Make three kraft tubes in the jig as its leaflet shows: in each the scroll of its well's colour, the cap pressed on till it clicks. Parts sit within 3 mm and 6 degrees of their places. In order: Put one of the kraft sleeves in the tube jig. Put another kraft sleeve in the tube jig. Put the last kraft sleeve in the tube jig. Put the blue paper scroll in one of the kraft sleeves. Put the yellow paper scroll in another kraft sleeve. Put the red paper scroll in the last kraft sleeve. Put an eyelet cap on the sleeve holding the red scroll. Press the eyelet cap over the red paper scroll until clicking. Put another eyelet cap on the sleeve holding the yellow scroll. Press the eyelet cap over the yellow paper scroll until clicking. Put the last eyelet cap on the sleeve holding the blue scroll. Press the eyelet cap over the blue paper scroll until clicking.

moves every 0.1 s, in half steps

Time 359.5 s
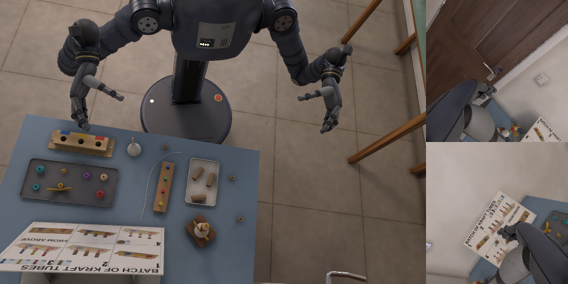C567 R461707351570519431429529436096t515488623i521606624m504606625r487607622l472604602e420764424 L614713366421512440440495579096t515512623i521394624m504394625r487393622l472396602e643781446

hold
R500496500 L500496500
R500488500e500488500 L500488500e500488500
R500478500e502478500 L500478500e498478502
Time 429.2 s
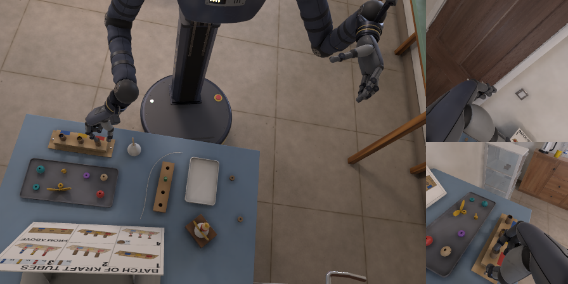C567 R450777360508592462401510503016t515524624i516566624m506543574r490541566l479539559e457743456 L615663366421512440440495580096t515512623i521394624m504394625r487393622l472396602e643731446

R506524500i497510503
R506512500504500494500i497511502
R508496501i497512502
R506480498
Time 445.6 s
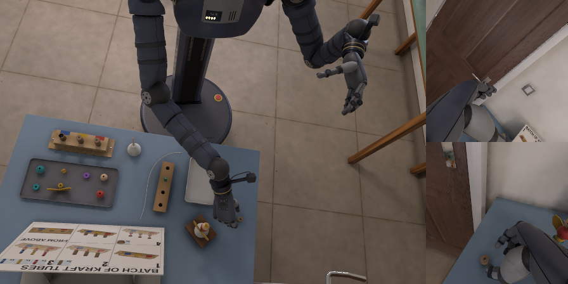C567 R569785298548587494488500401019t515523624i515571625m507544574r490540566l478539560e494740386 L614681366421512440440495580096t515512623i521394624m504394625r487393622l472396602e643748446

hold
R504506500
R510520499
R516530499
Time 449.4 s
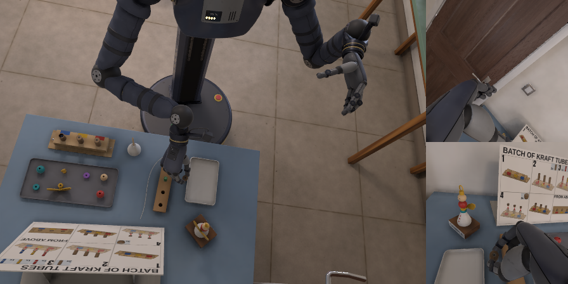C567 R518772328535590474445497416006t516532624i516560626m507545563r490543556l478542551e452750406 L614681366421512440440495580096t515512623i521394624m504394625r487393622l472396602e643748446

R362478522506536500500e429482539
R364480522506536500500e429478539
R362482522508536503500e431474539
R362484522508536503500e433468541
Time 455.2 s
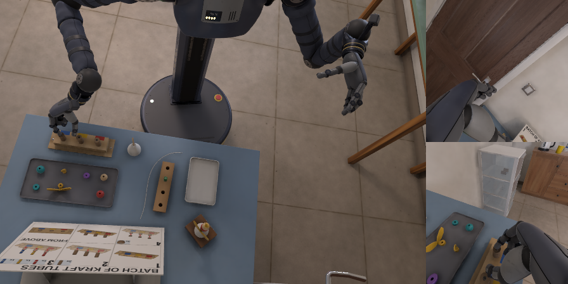C567 R421776363508587451401511503018t515523625i515569625m506543574r490540566l478540559e417729462 L614681366421512440440495580096t515512623i521394624m504394625r487393622l472396602e643748446

R498522502
R500526502i499502500
R500528502
R500528502i498505501
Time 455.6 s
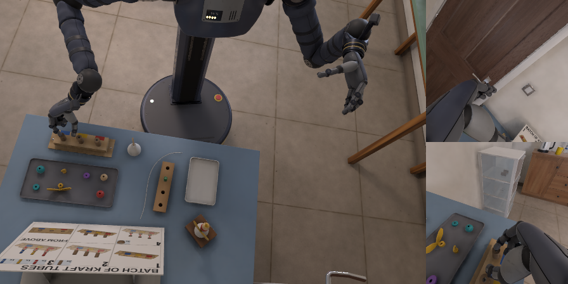C567 R421777363507586450401510503017t515523625i516566624m506543574r490540566l479539560e418730463 L615681366421512440440495580096t515512623i521394624m504394625r487393622l472396602e642748446

hold
Ri497508502
hold
Rt500498500i497512502
R504512502t500491500i496521501
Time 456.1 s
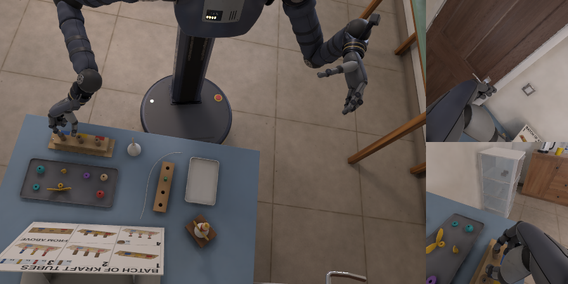C567 R421777363507586450400509503018t515522625i516568624m506543574r490540566l479539560e418730463 L615681366421512440440495580096t515512623i521394624m504394625r487393622l472396602e643748446

R506496502i496523501
R504484500i496521500e492490497
R500474500e490486497
R502460502i501497500e490484499
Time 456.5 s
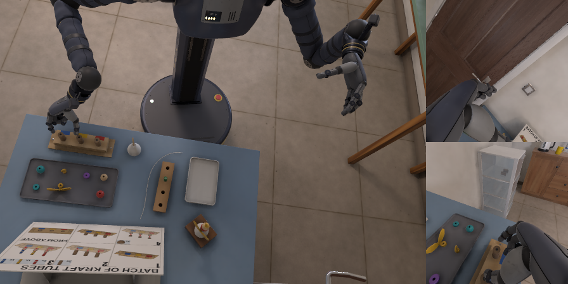C567 R421773363508587451401511503038t515514625i512591625m506543574r490540566l479539560e416728462 L614681365421513440440495579096t515512623i521394624m504394625r487393622l472396602e643748446

R504446506i503490501e492486501
R505426508498500502500i503489500e490484501
R507412513e488482501
R509410515e488482497
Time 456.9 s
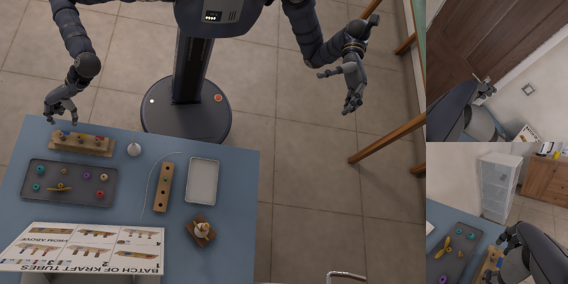C567 R423756366508586450401511503032t515514625i515579625m506543574r490540566l479539560e414725463 L614681366421512440440495580096t515512623i521394624m504394625r487393622l472396602e643748446

R511414517500500502500e490486493
R511428517e492492493
R511448515498500502500e496496496
R507472509
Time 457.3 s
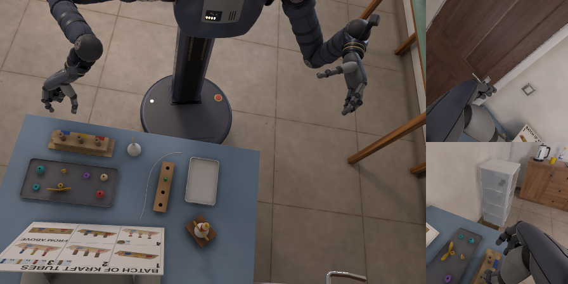C567 R425743369507586449401510503032t515514625i515579625m506543574r490540566l479539560e413723461 L614681366421512440440495579096t515512623i521394624m504394625r487393622l472396602e642748446

R502490504
hold
hold
hold
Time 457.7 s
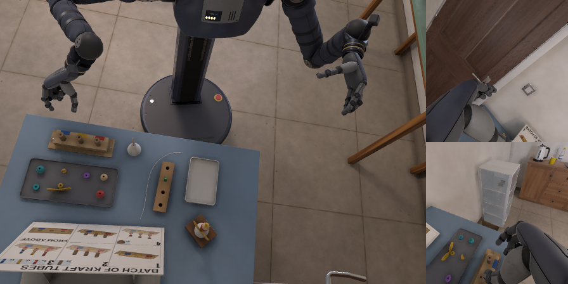C567 R425742369507586449401510503032t515514625i515579625m506543574r490540566l479539560e413723461 L614681366421512440440495580096t515512623i521394624m504394625r487393622l472396602e643748446

hold
hold
hold
hold
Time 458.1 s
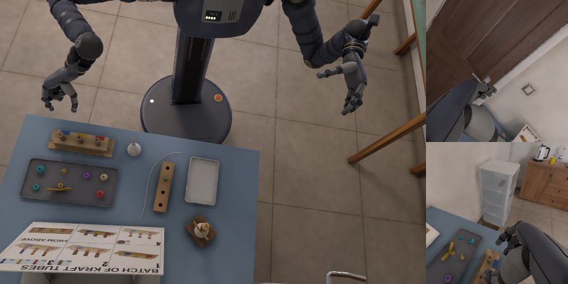C567 R425742369507586449401510503032t515514625i515579625m506543574r490540566l479539560e413723461 L614681366421512440440495579096t515512623i521394624m504394625r487393622l472396602e643748446

hold
hold
hold
hold
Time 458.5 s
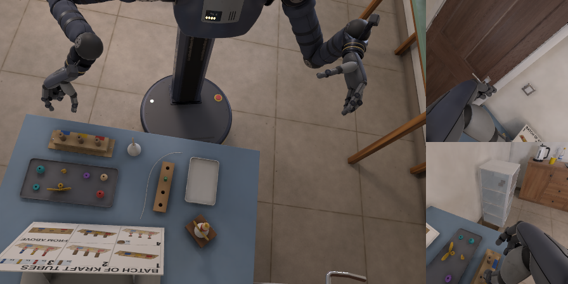C567 R425742369507586449401510503032t515514625i515579625m506543574r490540566l479539560e413723461 L614681366421512440440495579096t515512623i521394624m504394625r487393622l472396602e643748446

done
